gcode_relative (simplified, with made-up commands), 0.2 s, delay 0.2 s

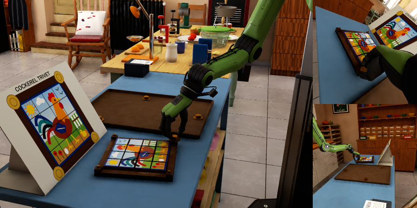R 542 -304 47, 0 -1 -100, 93 -36 0, 22, tips 15 27 124, 24 64 125, 7 64 125, -11 43 55. Base. Camera 1432 379 605, -70 -61 -37, -65 76 1

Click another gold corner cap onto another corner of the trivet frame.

G91 G1 X-12.3 Y-6.7 Z16.2 A-0.6 B-1.1 C-1.1 S33.9
M100 (ring) -0.8 0.0 3.3
